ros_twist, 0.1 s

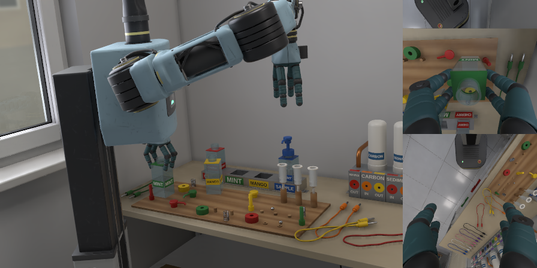R 411 -17 1257, 0 0 -100, 0 100 0, 112, tips 19 -66 131, 19 66 131, -19 66 131, -19 -66 131. L 13 489 951, 0 0 -100, -82 57 0, 50, tips 19 31 131, 19 -35 131, -19 -34 131, -19 32 131. Base. Camera 234 -1265 1482, -4 97 -24, 100 2 -8

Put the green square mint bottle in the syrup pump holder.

right_twist: {linear: {x: -0.003, y: -0.001, z: 0.001}, angular: {x: 0.00, y: 0.00, z: 0.00}}
right_gripper: {position: 0.112}
right_thumb: {thumb_x: 0.000, thumb_y: 0.000, thumb_z: 0.000}
right_index: {index_x: 0.000, index_y: 0.000, index_z: 0.000}
right_middle: {middle_x: 0.000, middle_y: 0.000, middle_z: 0.000}
right_ring: {ring_x: 0.000, ring_y: 0.000, ring_z: 0.000}
left_twist: {linear: {x: 0.150, y: -0.047, z: 0.169}, angular: {x: 0.07, y: -0.01, z: 0.00}}
left_gripper: {position: 0.035}
left_thumb: {thumb_x: 0.000, thumb_y: 0.000, thumb_z: 0.000}
left_index: {index_x: 0.000, index_y: 0.000, index_z: 0.000}
left_middle: {middle_x: 0.000, middle_y: 0.000, middle_z: 0.000}
left_ring: {ring_x: 0.000, ring_y: 0.000, ring_z: 0.000}
cmd_vel: {linear: {x: 0.000, y: 0.000}, angular: {z: 0.00}}
